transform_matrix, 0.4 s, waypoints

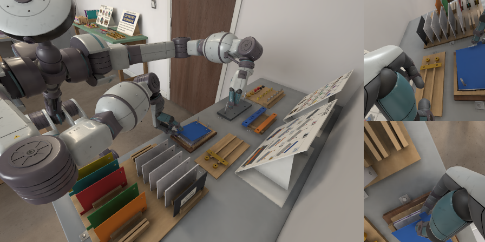R 571 279 51, 79 40 -47, -47 -10 -88, 5, tips 21 40 153, 24 76 155, 9 54 90. L 713 488 161, 0 0 -100, -38 93 0, 12, tips 24 -35 133, 26 -81 135, 8 -54 93. Base. Camera 948 -196 584, -47 63 -62, 77 64 6
right matrix: 0.395 -0.468 0.790 0.571 -0.913 -0.102 0.395 0.279 -0.104 -0.878 -0.468 0.051; gripper: 0.005; thumb: 0.021 0.040 0.153; index: 0.024 0.076 0.155; middle: 0.009 0.054 0.090
left matrix: -0.927 -0.376 0.003 0.713 -0.376 0.927 0.001 0.488 -0.003 0.000 -1.000 0.161; gripper: 0.012; thumb: 0.024 -0.035 0.133; index: 0.026 -0.081 0.135; middle: 0.008 -0.054 0.093
base: 0.000 0.000 0.000

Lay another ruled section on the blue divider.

right matrix: 0.229 -0.774 0.590 0.558 -0.919 0.028 0.394 0.220 -0.321 -0.633 -0.704 0.127; gripper: 0.004; middle: 0.009 0.054 0.092
left matrix: -0.927 -0.376 0.003 0.713 -0.376 0.927 0.002 0.488 -0.003 0.000 -1.000 0.161; middle: 0.008 -0.055 0.092
